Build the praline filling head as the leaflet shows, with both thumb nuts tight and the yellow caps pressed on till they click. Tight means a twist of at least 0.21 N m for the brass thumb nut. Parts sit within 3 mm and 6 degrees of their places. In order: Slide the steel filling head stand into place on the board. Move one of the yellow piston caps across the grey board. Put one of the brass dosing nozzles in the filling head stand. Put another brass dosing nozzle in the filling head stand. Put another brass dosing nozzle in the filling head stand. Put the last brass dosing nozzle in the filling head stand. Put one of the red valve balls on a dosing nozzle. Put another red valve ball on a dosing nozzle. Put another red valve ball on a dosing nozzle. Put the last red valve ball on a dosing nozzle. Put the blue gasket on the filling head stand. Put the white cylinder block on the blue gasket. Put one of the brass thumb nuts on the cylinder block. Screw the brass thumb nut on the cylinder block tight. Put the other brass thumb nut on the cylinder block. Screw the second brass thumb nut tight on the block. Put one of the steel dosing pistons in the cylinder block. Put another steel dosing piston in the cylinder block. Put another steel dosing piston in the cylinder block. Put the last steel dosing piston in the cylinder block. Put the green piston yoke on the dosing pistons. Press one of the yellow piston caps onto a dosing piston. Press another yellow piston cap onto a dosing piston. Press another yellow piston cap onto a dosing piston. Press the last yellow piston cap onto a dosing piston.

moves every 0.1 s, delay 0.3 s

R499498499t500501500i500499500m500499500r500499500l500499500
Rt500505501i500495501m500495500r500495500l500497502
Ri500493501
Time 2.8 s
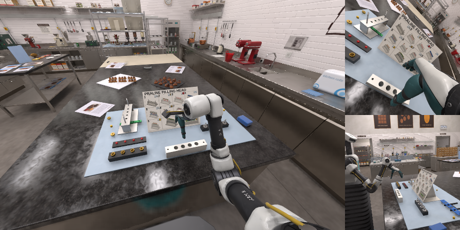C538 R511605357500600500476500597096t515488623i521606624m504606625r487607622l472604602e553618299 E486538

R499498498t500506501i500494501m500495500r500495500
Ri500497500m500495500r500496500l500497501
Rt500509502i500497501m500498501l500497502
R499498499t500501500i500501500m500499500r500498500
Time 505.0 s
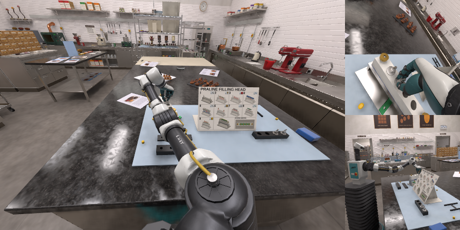C536 R493599436500600500566500575007t515533624i524554625m507556625r490543556l478542551e497577343 E442534

R500488497t500498500i500503500m500503500
R501478497t500494500i500510500m500508500r500499501l500499501
R504466498501498500500t500492500i500512500m500510500r500499502l500500503
R508458500500494500500t500497500r500498506l500499504
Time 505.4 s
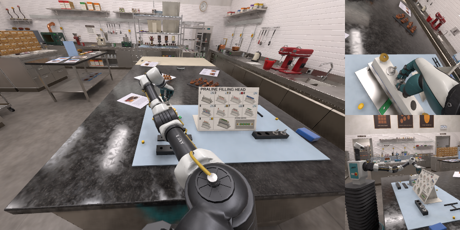C536 R493598436500600500566500575013t515530625i524556625m507558625r490543556l478542551e497576343 E442534

R514452503500488500500r500499504l501497504
R519450505500483501500r500497504l501498504
R522452506501481501500r500498503l501499504
R523456506501481500500r500500502
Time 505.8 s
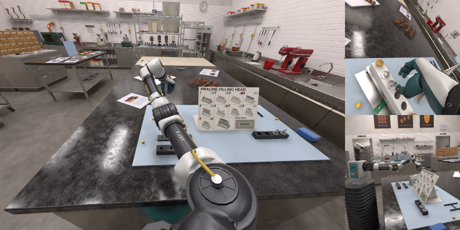C536 R496583437500600500560500580029t515524625i524568625m507568625r490541561l478540555e497568345 E442534

R522461506501481500500r500500502
R522464506500481500500r500500502l500500501
R520471505500482501500r500500502
R517478504501485500500r500501501
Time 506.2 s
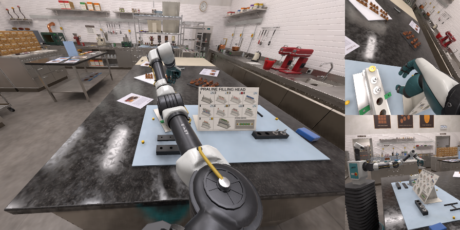C536 R504566440500600500537500593028t515525625i524568625m507568625r490539564l479539559e502556347 E442534

R513490502501489500500
R509499501501492500500
R505503499
hold
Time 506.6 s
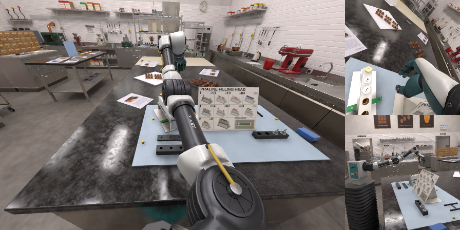C536 R511557443499600500516500599028t515525625i524568625m507568625r490540566l479539560e506543347 E442534

hold
R501498496500500500500
R501498496
hold
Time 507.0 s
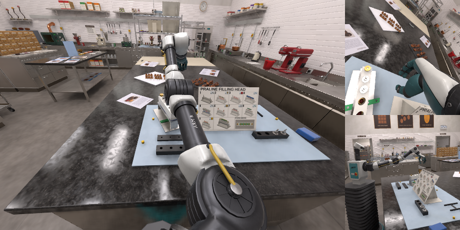C536 R512559443499600500513500599028t515525625i524568625m507568625r490540566l479539560e508545347 E442534

hold
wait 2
R499500496
hold
hold
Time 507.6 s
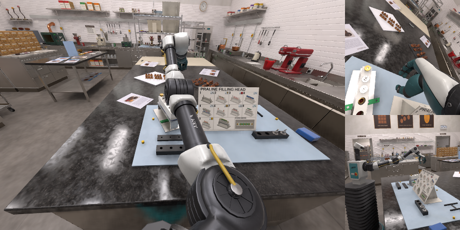C536 R512559444499600500513500599028t515525625i524568625m507568625r490540566l479539560e508544347 E442534

hold
hold
B497498493
B492494481
B485490466
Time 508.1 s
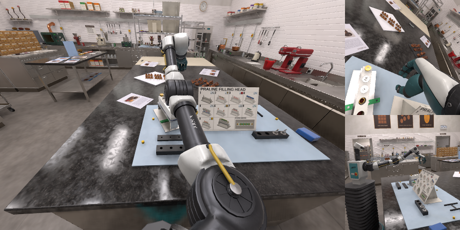C536 R512559443499600500512500599028t515525625i524568625m507568625r490540566l479539560e508545347 E442534

B480487453
B474484441
B470482433
B467480425
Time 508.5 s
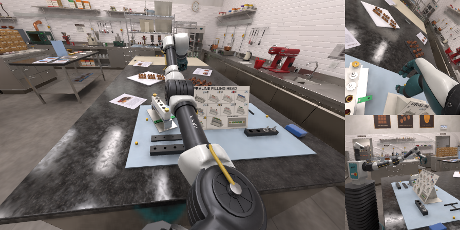C536 R513559443500600500513500599028t515525625i524568625m507568625r490540566l479539560e510545347 E442534

B466480422
B465479421
B466480423
B468481428
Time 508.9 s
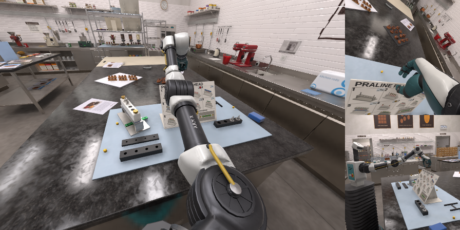C536 R512559443499600500513500599028t515525625i524568625m507568625r490540566l479539560e508545347 E442534

B471483435
B476485446
B482488457
B488492470
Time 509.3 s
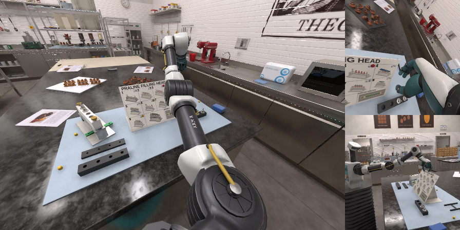C536 R512559443499600500513500599028t515525625i524568625m507568625r490540566l479539560e502545347 E442534

B494496484
hold
hold
hold
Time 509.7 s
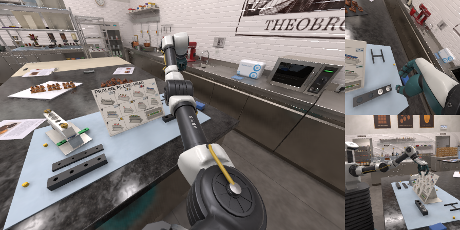C536 R511559443499600500512500599028t515525625i524568625m507568625r490540566l479539560e506546347 E442534

hold
hold
hold
hold
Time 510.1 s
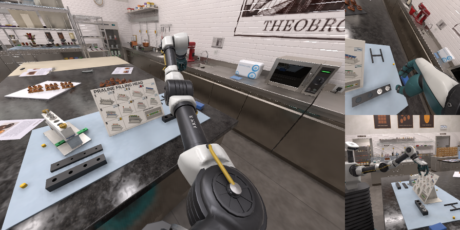C536 R512559443499600500512500599028t515525625i524568625m507568625r490540566l479539560e508545347 E442534

hold
R501508496
R502518496
R503532496
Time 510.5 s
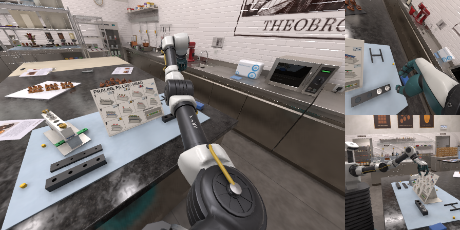C536 R512559443499600500513500599028t515525625i524568625m507568625r490540566l479539560e508545347 E442534

R503541496
R504548496
R504550496
R504553495500501500500
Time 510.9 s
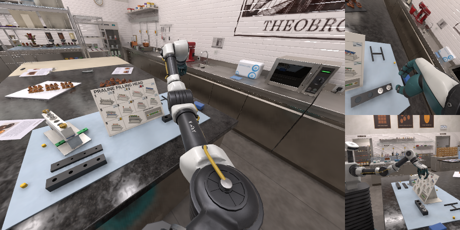C536 R513571443500600500513500599028t515525625i524568625m507568625r490540566l479539560e513562349 E442534

R504554495
R504553495
R504549496
R503542496
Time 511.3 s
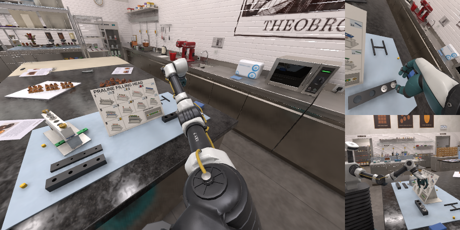C536 R514590442500600501513499599028t515525625i524568625m507568625r490540566l479539560e523576347 E442534

R502534497
R501524497
R501516498500500500500
R501507498
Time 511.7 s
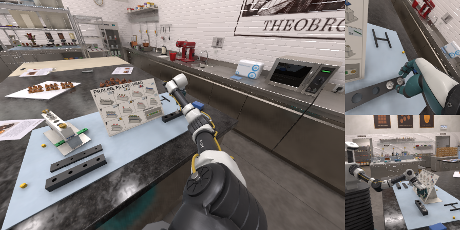C536 R515611441500600500513500599028t515525625i524568625m507568625r490540566l479539560e537586343 E442534

R501502498
hold
hold
hold
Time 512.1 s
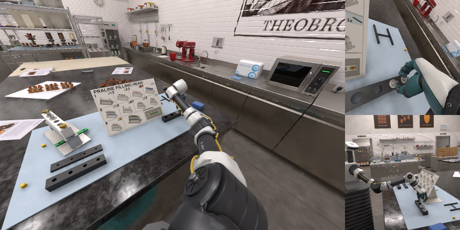C536 R515615441500600500513500599028t515525625i524568625m507568625r490540566l479539560e538587342 E442534

hold
hold
R501497499
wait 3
R500510497
R500521497
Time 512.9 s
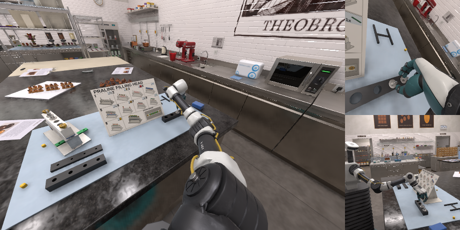C536 R515615442500600500514500599028t515525625i524568625m507568625r490540566l479539560e537587342 E442534

R500526498
R500520499t500506500i500495500m500495500
R500513498
R500506497t500506500i500495500m500495500
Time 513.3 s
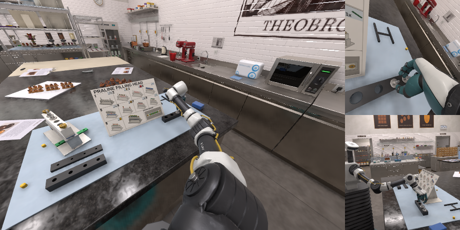C536 R515620442500600500513500599028t515525625i524568625m507568625r490540566l479539560e538589342 E442534

Rt500505500i500495500m500495500
Rt500505500i500495500m500495500
R501498498t500501500i500495500m500495500
Ri500494500m500494500
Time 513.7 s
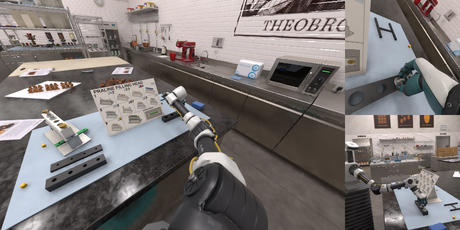C536 R515626442500600500513500599018t515531625i524563625m507563625r490540566l479539560e538591340 E442534

Ri500494500m500500499
R500498498i500494499
Rt500506499i499498499m500496499
Rt501512497i499498499m499493499r500501498l500500498
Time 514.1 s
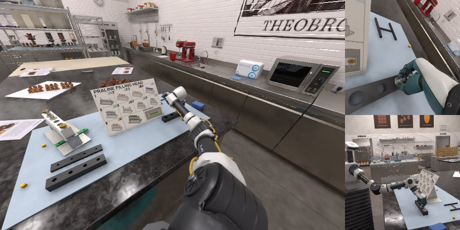C536 R515626442500600500513500599010t515532625i524556626m507557626r490540566l479539560e538591340 E442534

Ri499498499r500500497l501500497
R500495498t501512496i499496498m499494497
R500490498r500500497l501501497
R500481498r500500497
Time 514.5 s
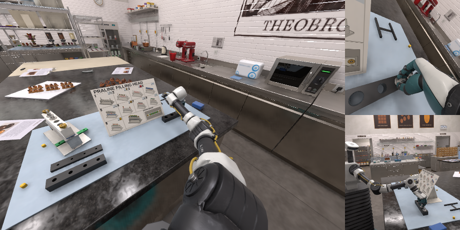C536 R515626442500600500513500599008t515533625i524555626m507557626r490540565l479539559e538591341 E442534

R499470497m500493497l500500498
R491460494500502500500t500511497i499495499m500492497r499500497l500500498
R478454489500503500500t500513496i498494498m500492496l500500498
R467453486500504500500t501514496m500491496r500501497l500501498
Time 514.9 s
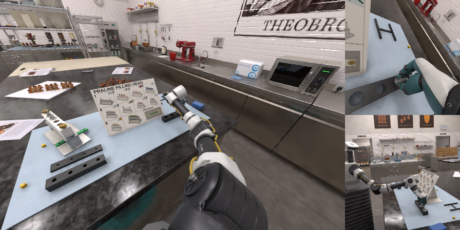C536 R515624442500600500513500599007t515534624i524555625m506557626r491540561l479540555e538590341 E442534

R462454484500505500500r500501498l500501498
R461456484500506500500
R460457483500506500500t500514495r500501499l500501499
R460458483500506500500
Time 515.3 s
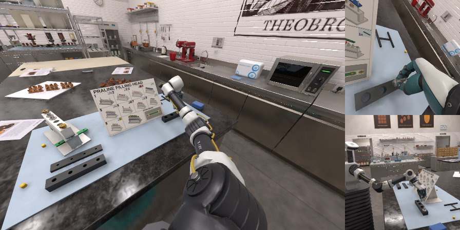C536 R508607439500600500517500599007t515534624i524554625m506557626r490540558l479540553e531588343 E442534

R459458483500505500500
R459459483499505500500m499491495r499502499
R459460482499506500500
R458460482500506500500
